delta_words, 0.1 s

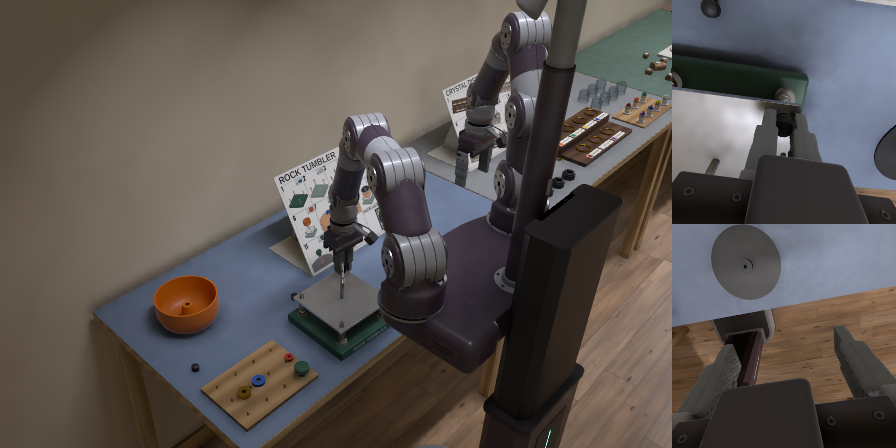R 361 913 1541, 0 100 -1, 70 0 72, 94. L 22 1114 1400, 0 100 -1, 75 0 66, 16. Base. Camera 1219, 0 57 82, 100 0 0

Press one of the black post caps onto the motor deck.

R right 0 L down 6 close 8 B500500500
